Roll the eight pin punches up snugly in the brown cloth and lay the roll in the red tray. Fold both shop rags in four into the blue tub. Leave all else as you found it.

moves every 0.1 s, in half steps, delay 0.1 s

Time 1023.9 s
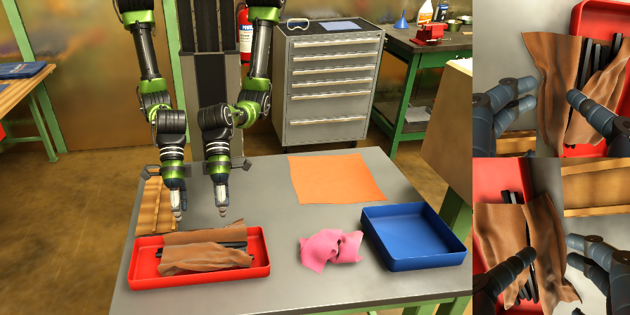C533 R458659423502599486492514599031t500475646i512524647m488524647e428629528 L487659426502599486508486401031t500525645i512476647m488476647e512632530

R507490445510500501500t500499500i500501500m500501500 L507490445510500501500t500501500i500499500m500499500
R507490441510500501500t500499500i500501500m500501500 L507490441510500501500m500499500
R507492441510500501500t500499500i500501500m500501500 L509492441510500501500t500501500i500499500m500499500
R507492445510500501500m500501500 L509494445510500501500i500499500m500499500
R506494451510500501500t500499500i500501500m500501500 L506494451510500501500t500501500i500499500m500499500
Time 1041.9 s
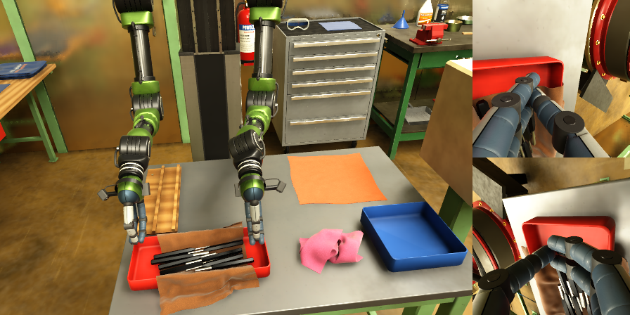C533 R434660401508583445500555583000t500495644i512505646m488505646e419632532 L509660399507583445505444417000t500481644i512479657m488479657e518632530

Lt500495494i500521489m500514492
Lt500506498i500514475m500513476
Ri500498499m500498499 Lt500516500i500510459m500508459
Lt500516501i500500460m500502462
Lt500516504i500497473m500500472
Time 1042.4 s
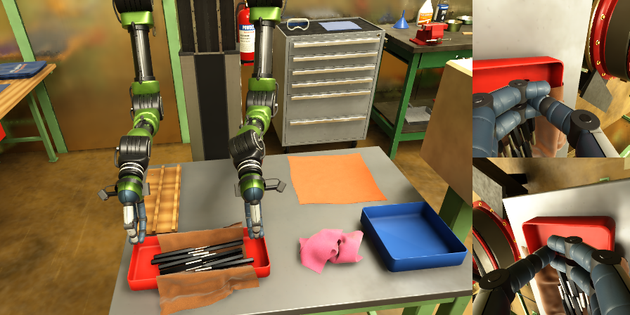C533 R434660401508583445500555583000t500496644i512504646m488504646e419632532 L509660399507583445505444417000t500481636i512490630m488489631e518632530

Lt500517508i500499486m500498486
Lt500520512i500499492m500499491
Lt500522515i500499493m500499493
Rt500502500i500499500m500499500
Rt500514499i500500503m500498501 Lt500523517
Rt500530494i500504507m500504507 Lt500526519i500498494m500498494
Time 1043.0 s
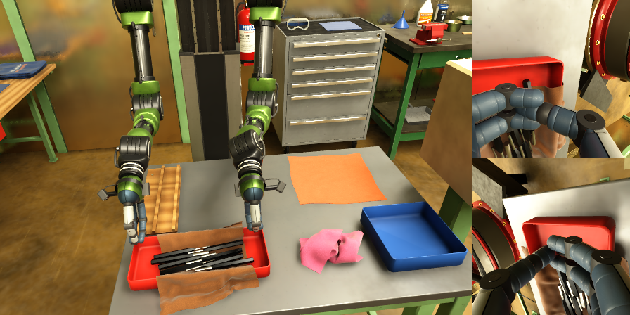C533 R434660401508583445500555583000t500497645i512505646m488505647e419632532 L509660399507583445505444417000t500476624i512485619m488485619e518632530

Rt500538487i500504508m500504508 Lt500528519
Rt500536484i500499504 Lt500524517
Ri500494501 Lt500526518
Rt500520487m500492499 Lt500523518
Rt500510493i500495500m500493499 Lt500527520
